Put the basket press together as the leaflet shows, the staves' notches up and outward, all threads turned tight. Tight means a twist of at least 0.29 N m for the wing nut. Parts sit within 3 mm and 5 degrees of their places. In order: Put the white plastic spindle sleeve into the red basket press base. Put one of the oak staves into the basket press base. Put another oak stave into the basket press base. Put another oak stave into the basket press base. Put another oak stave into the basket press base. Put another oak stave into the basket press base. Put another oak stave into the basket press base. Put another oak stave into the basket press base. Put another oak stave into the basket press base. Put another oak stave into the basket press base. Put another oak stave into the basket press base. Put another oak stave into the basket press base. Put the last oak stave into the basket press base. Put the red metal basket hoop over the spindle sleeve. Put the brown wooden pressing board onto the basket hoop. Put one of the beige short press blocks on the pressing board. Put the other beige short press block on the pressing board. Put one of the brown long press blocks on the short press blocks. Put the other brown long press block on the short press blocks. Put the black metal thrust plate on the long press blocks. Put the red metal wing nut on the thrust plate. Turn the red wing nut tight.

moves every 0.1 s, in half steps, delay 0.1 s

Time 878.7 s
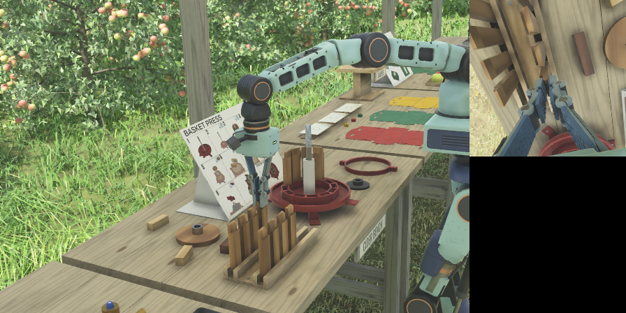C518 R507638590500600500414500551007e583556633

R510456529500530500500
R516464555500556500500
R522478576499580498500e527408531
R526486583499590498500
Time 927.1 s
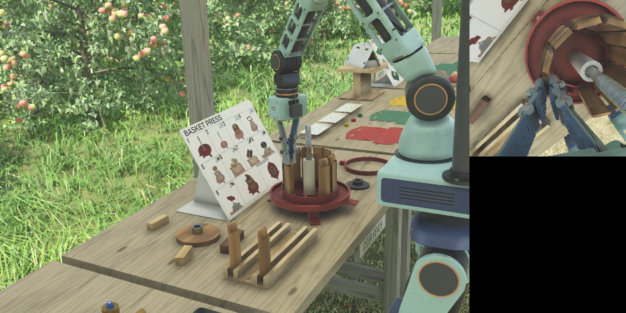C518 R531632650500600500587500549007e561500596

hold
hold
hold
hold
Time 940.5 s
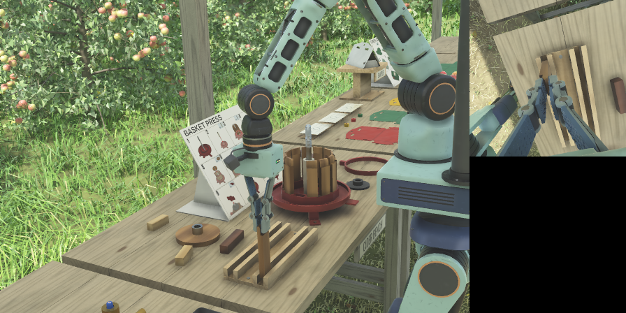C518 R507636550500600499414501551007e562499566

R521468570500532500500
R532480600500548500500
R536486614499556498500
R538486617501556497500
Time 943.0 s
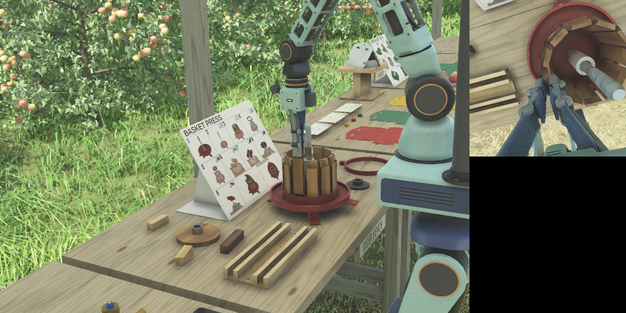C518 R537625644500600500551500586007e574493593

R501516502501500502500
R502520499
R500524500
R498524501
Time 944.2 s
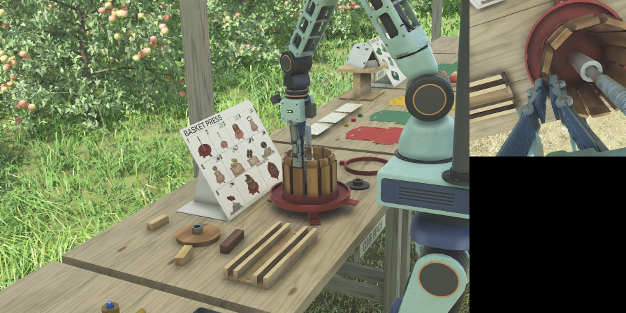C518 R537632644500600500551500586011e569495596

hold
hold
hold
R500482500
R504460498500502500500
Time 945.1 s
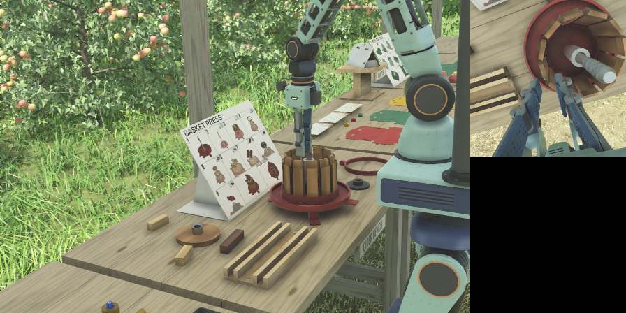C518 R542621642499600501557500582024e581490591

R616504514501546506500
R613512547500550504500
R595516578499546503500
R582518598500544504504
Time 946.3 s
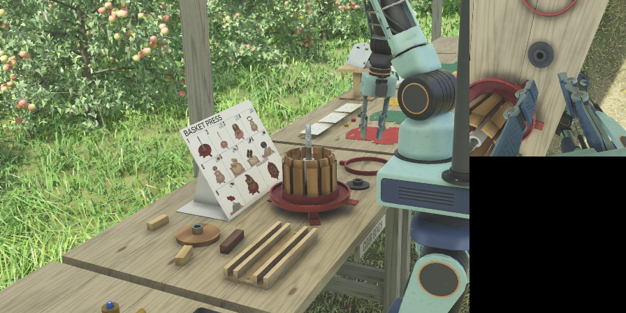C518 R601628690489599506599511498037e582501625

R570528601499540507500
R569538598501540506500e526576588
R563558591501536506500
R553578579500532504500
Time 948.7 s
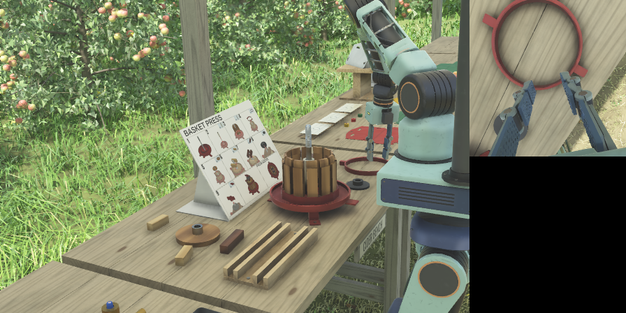C518 R610658721497599513595499532044e585529655

R437500482502412472500e449486469
R440504483500416473500
R461516488499444480500
R479526495499472489500
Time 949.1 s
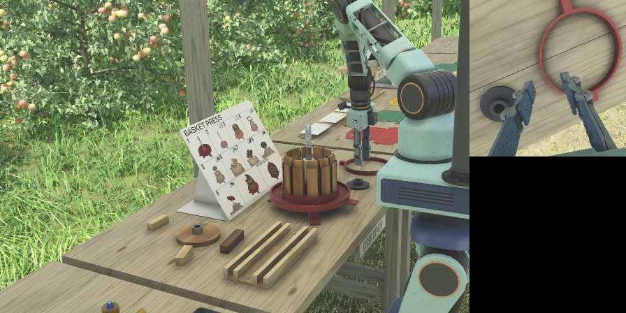C518 R597658718508598516555482582044e575526648

R494520496498488496500
hold
hold
R500500500
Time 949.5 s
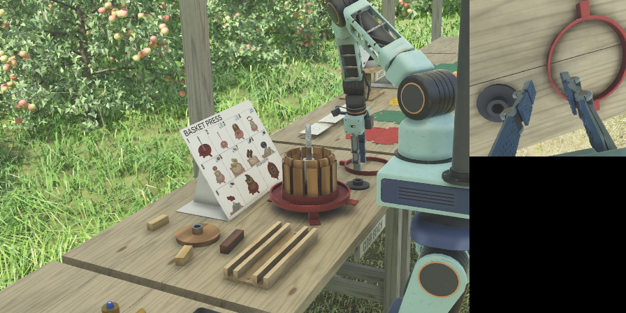C518 R595661717510598517547481586044e572528648

R501500502501504502500
R508490503500512504500
R520480504500526509500
R538482510502554517500
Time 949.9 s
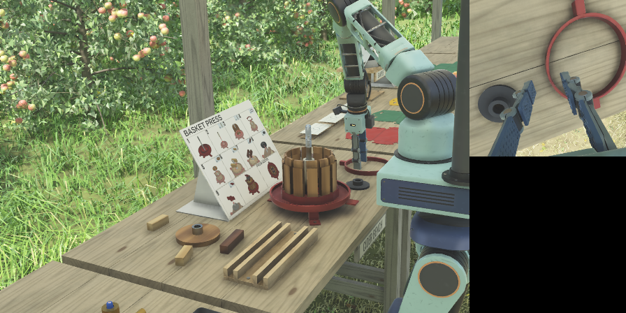C518 R596660717508598516553482583044e573527648

R555492515499578525500
R563496518497590530500
R564496517496592529500e541518529
R564498517493592526500e537526529
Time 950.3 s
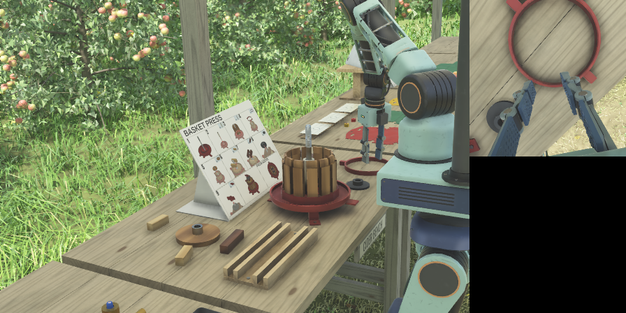C518 R609658721498599513593497537044e582527652

R562498516491590527500e541528529
R564500517488590526500
R559504515487584524500
R538518510490556516500
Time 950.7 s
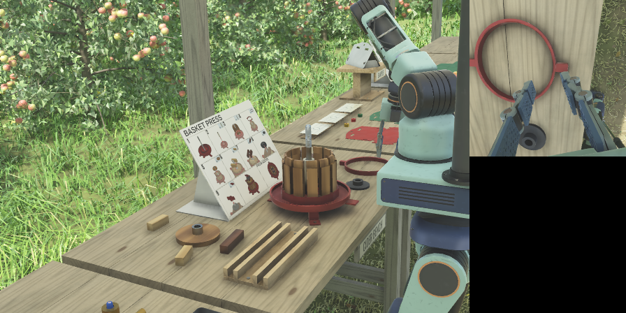C518 R622658724487599510594516469044e590534659

R521526505495530507500
R505518502
R501506502500502500500
hold
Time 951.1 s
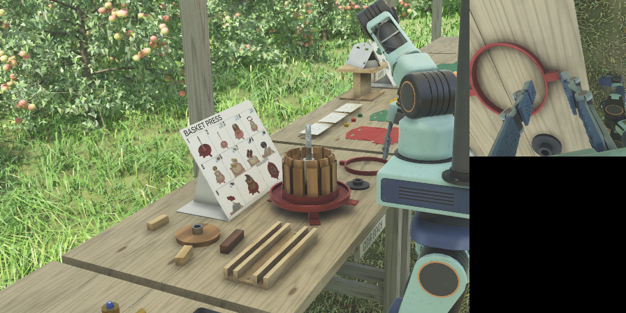C518 R626662725483598510584519449044e596540662

hold
R492488497503488496500
R479478495505472493500
R461482488511446486500
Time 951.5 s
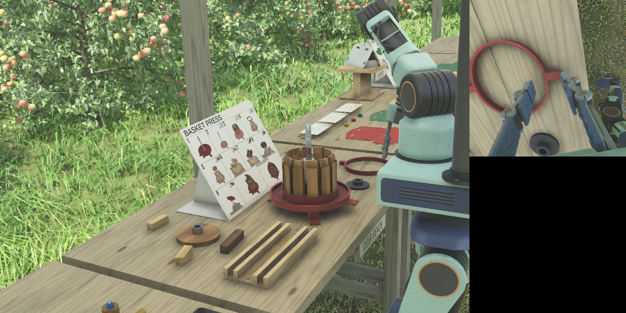C518 R625660725484598510587518455044e595539662

R445492485513422478500
R438496484513410473500e446468469
R436496483511408472500
R436496483506408472500
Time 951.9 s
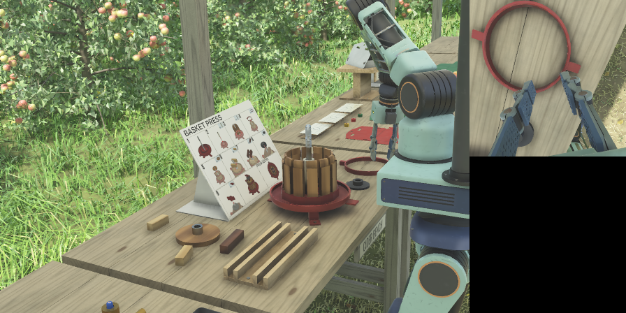C518 R613658722494599513599504514044e587531656

R438496484504410471500
R437500485501410470500
R440506483500414473500
R459516489499440480500
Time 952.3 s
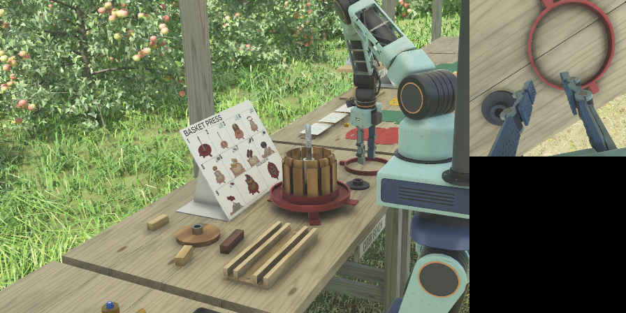C518 R599658718506599516566484573044e577526650

R481526494499472489500
R493520499498490496500
R498506501
hold
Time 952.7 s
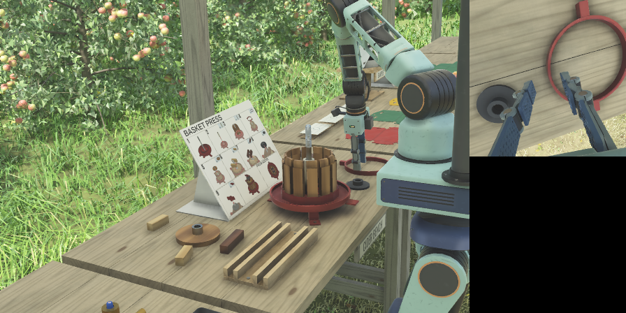C518 R595662717510598517547481586044e572528648

hold
R510490502500512504500
R520480504503528510500
R538482510503554519500e525496510
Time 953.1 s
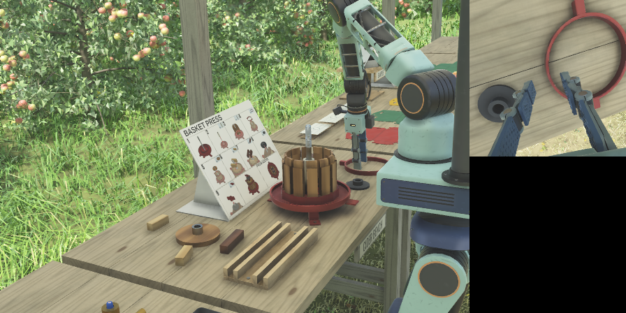C518 R597660718508598516554482582044e573527649

R555490515500578527500
R563496518496590529500
R564498517495590527500
R564498517494592528500
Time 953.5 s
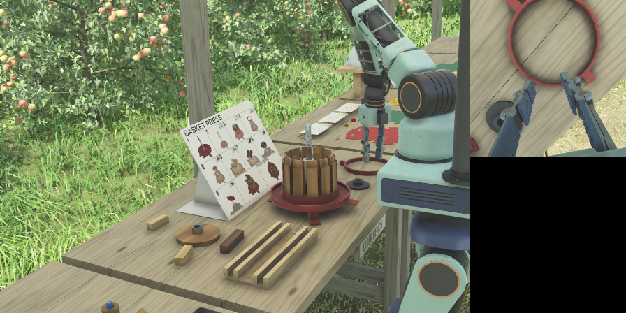C518 R609658720499599513593496537044e581528652

R563498518491590527500
R562500516488588526500
R556504514487584524500e541538529
R541516511490558516500
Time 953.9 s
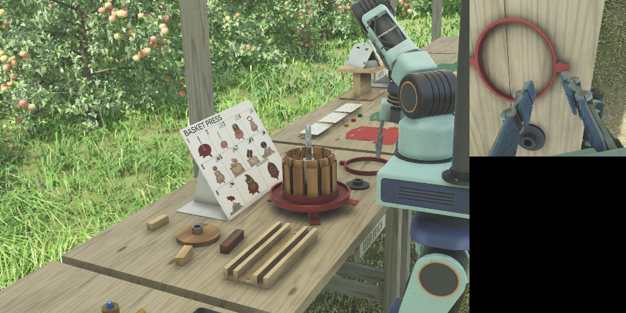C518 R622658724487599511594516470044e591533659

R521526505495530507500
R507518501499512503500
hold
hold
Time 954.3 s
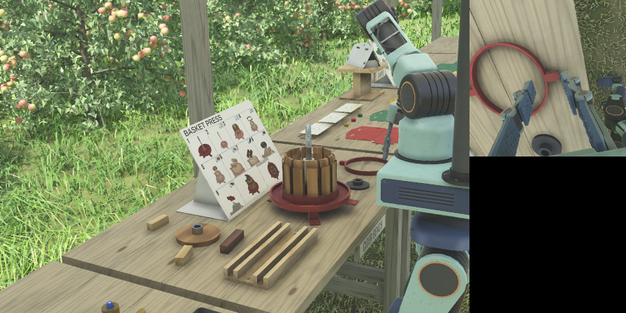C518 R627662725483598510584520449044e595540662

hold
R499516503497498499500
R499530503
R501536502500498500500
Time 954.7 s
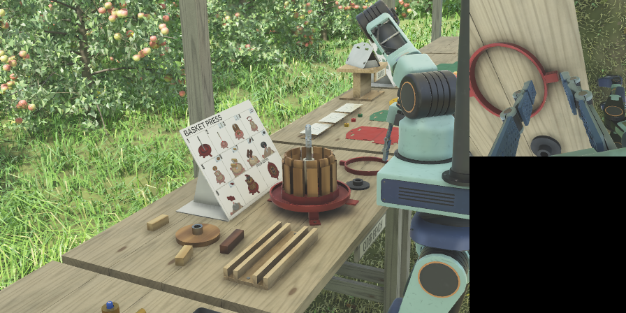C518 R627664725484598509584519450044e596541663

R501530502
R500518500
hold
hold
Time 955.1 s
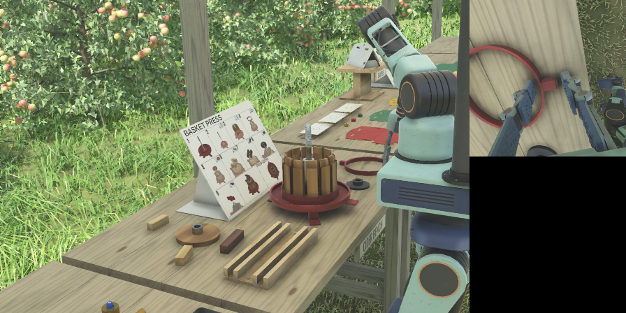C518 R627669726483598509585519450044e597545665

R500500500500500500460
R500500500500500500460
R500500500500500500460
R500500500500500500463
hold
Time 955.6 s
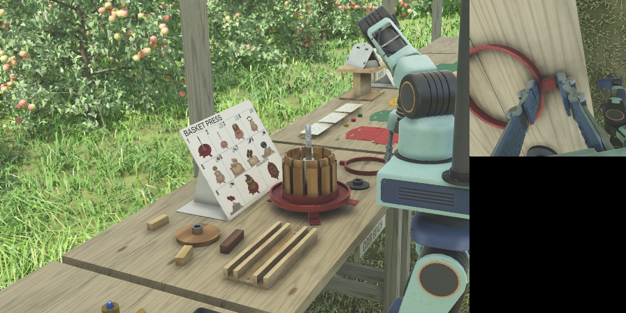C518 R627669726483598509585519450029e597545665

hold
hold
hold
R497482499500498500500
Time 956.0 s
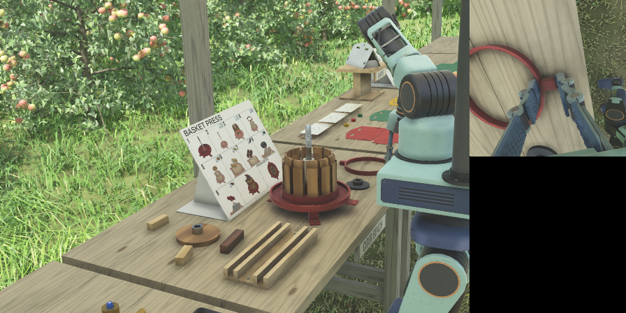C518 R627669726484598509585519450029e597545665

R489458496499494498500
R464428486501478497500
R443406475501464497500
R430398468499456498500e455426451
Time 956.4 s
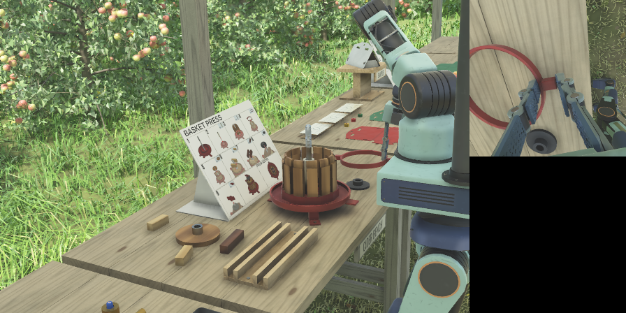C518 R621658723485599507591516461029e593538661

R425398466499452498500
R420398466499450498500
R422396465500450500500
R421396463498450501500
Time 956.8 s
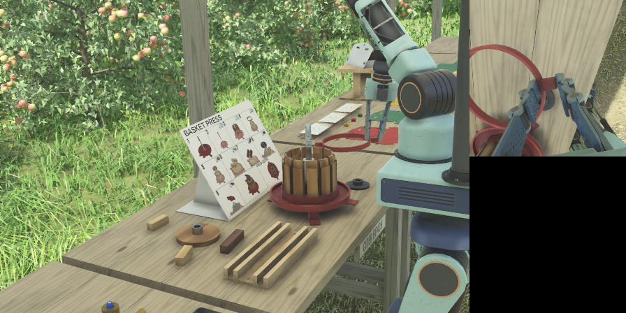C518 R605636716487599501599513497029e583522649

R421398463496450502500
R420396466496448502500
R420396464497450504500e490458445
R421402457497450504500
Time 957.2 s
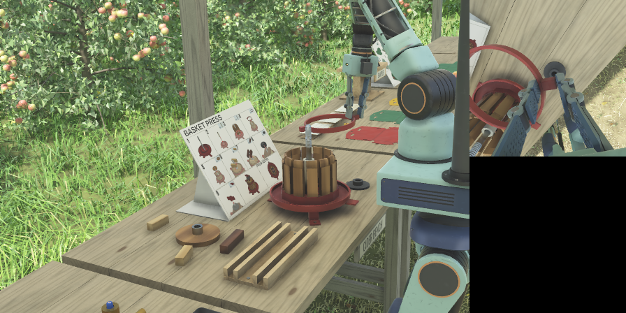C518 R588614709489599495593512535029e579509635

R418410447496446504500
R418438429496446506500
R421472412495448507500
R430516408495454507500
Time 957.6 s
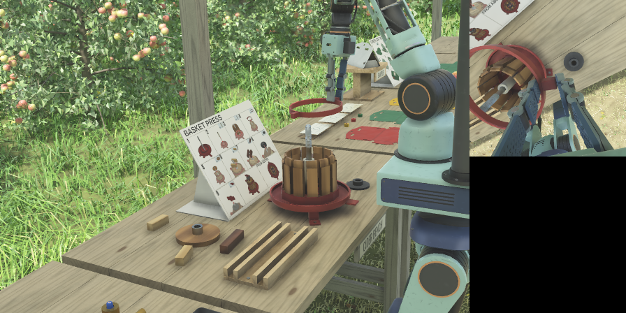C518 R570598695490599489571515569029e578501622

R442558419495462507500
R461592444496474504500
R477604467496486504500
R490584485e470526530
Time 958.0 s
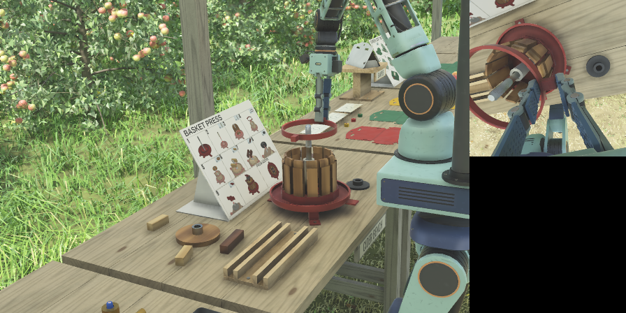C518 R558613680491599485551517584029e577498615

R500554496496498502500e478522524
R502524499
hold
hold
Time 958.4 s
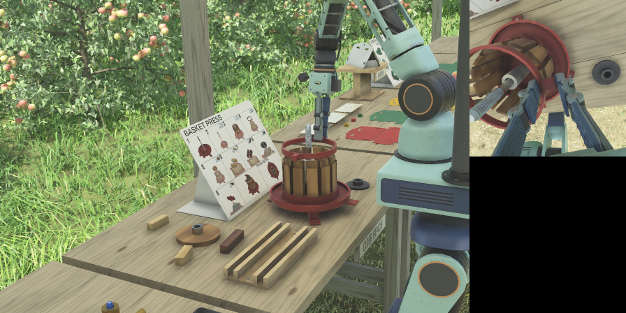C518 R558624679491598484549518585029e572502620

hold
R497506499
R497514499496500502500
R498514501
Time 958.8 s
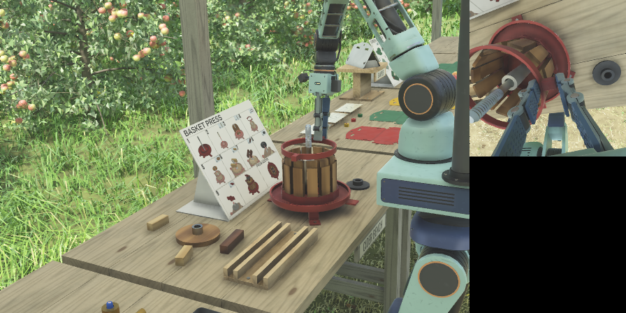C518 R558625678491598484550519585029e572502620

R501510502
R499508498502500499500
R498506496507500496500
R498502496509500496500
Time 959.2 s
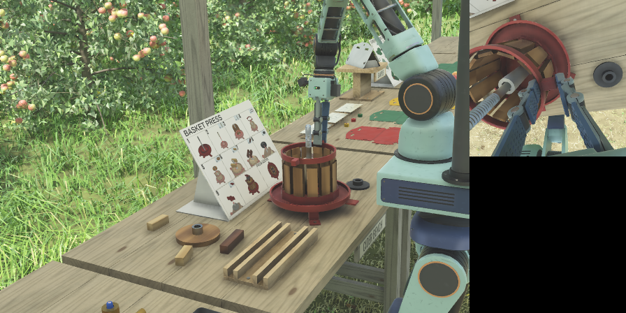C518 R557628679492599485550517585029e571504621

R498502496505500497500
hold
hold
hold
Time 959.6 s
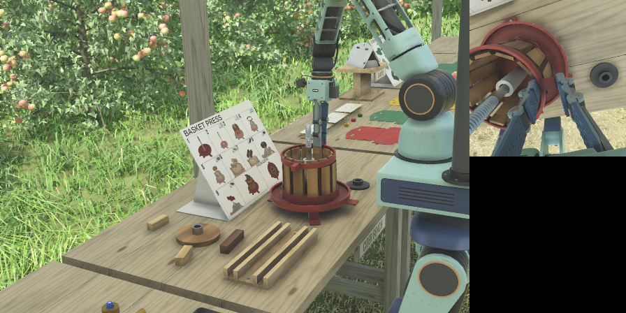C518 R557628678494599490550512586029e570502618

hold
R502498499498500501512
R502500499500500500500
hold
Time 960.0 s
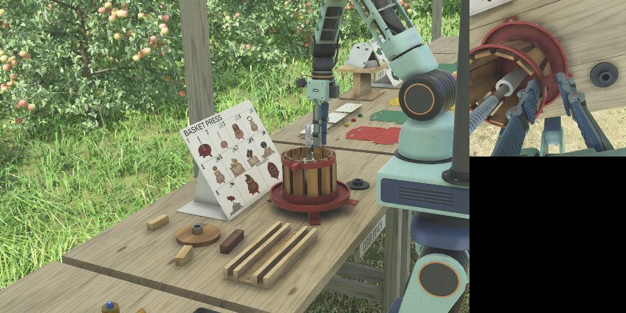C518 R557628678494599490550512586036e570502618

hold
hold
hold
R500482500
R494464501
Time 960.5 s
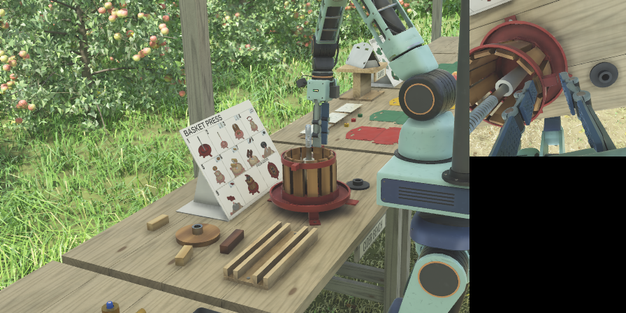C518 R557628678494599489550512586041e570502618

R468460503502494499500
R437470504502488499504
R403486502503482501500
R381502494504478500506
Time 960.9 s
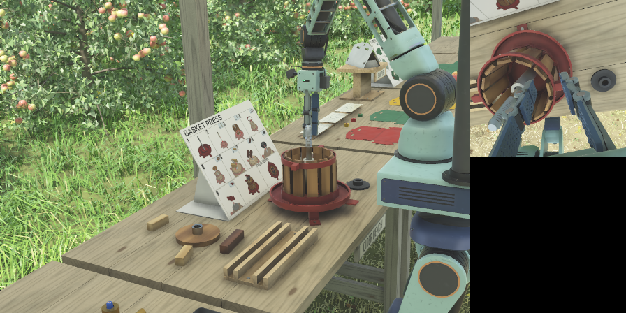C518 R548620679495599491545511589043e570501615

R377514472504474500500
R381522450505474502500e452520475
R394526430505476502500
R403530417504476500505
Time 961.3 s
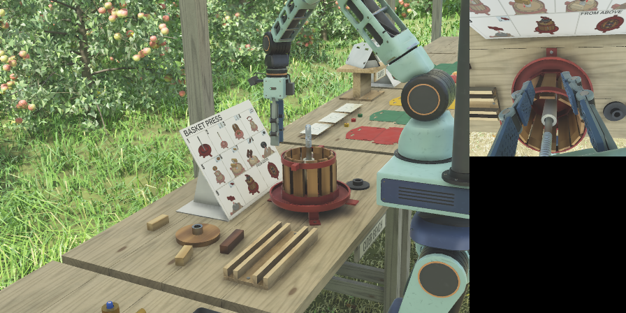C518 R521624671497600493527508596047e560506612

R409532411504476500500
R409532411504476503500
R410532409503476501500
R412532412503476501504
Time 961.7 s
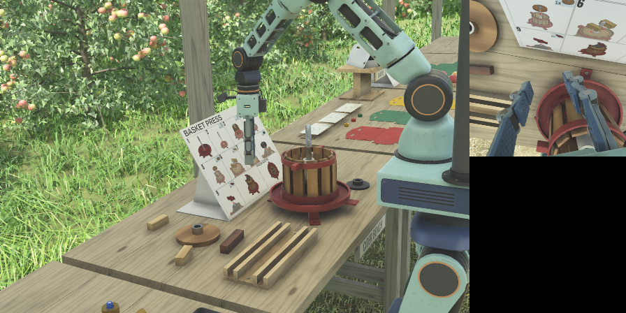C518 R500631652498600496508505600052e552509604

R409532411503476501500e454530456
R410534409504476500500
R410534409504476500500
R413536414503478501504
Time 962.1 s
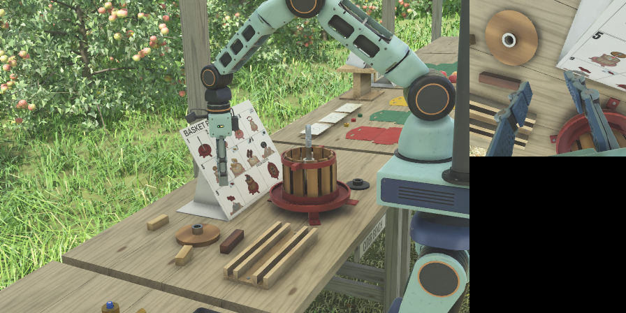C518 R480639632499600498490502599056e541516594

R421550423503480501500
R433566433502482499500
R460562460500490500500
R487548487
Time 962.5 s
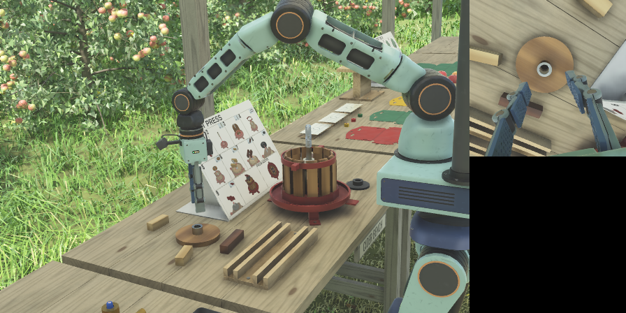C518 R464651616501600500475500597060e531528587

R500526500499500503500
hold
hold
hold
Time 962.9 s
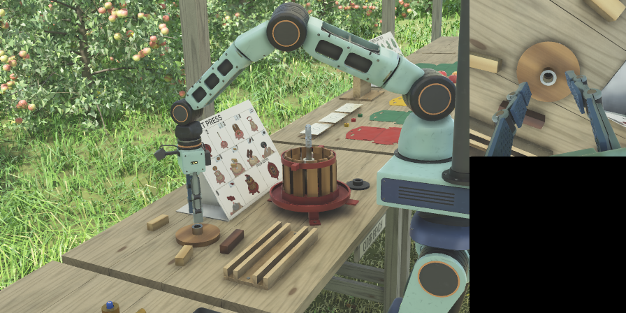C518 R463655615500600500475500597060e528533587

hold
R500510500
R500522500
R500536500
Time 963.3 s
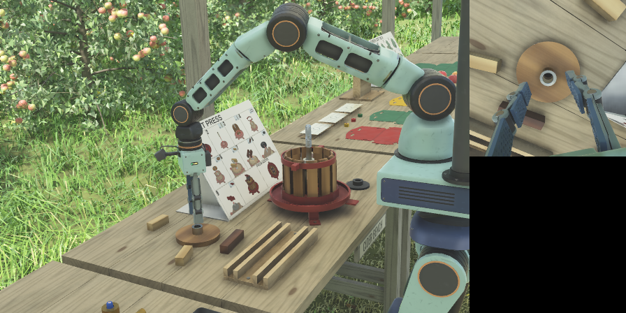C518 R463657615500600500475500597060e528533588

R500544500501498502500
R500540500
R500526500500500500500
R500512500
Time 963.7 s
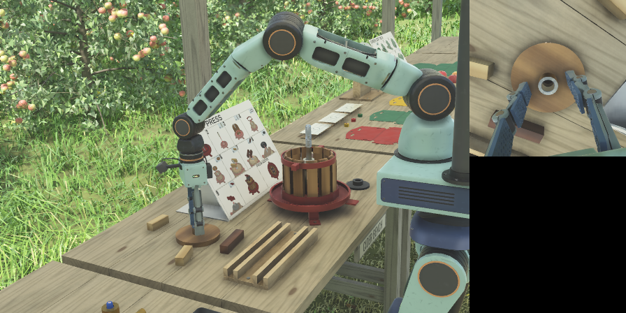C518 R463665615500600500474500597060e526538588

hold
hold
R500498500500500500460
R500500500500500500460
R500500500500500500460
